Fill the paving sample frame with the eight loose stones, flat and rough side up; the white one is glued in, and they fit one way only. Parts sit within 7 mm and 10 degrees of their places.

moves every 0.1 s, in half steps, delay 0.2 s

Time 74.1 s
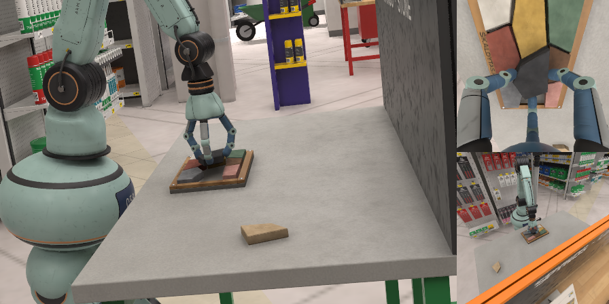C514 R477609683501600500581499441057t500462646i531518646m469517646e433473699

hold
hold
R504500500500502500500
R506502501
R504504498500502500500
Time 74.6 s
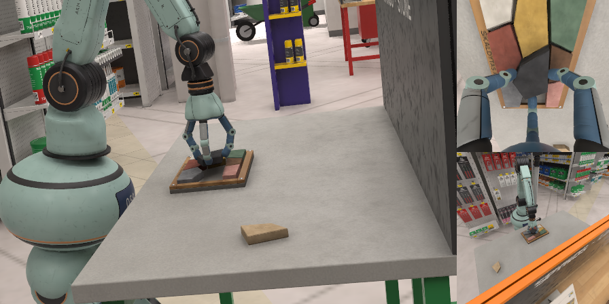C514 R477609683500600500581500442057t500462646i531517646m469517646e433473699

R502506498
R500510500
R500512502
R500510500i493492498m507493498
R500506500
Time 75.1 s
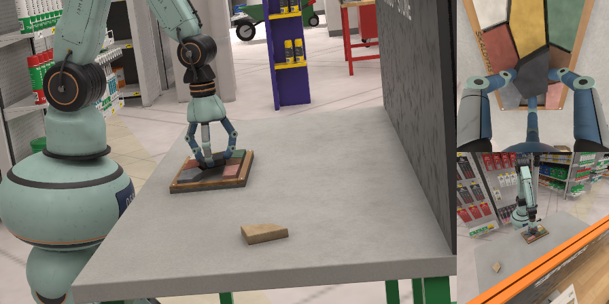C514 R478611683500600500580500440057t500462646i531517646m469517646e436474698

R498502504500504500500
R497502506500506500500
hold
R500504502t500507498i495494498m505494498
R500504502t500503500i498498500m502498500
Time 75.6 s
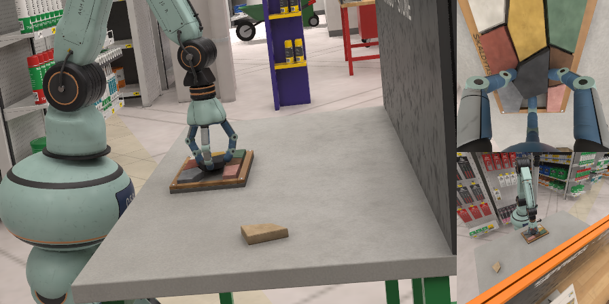C514 R478613683500600500579500438057t500462646i531517646m469517646e437474698

Rt500499500i501501500m499501500
Rt500497500i503502500m497502500
Rt500495500i505502500m496502500
Rt500493500i508504500m494504500
Rt500492501i509504501m496503500
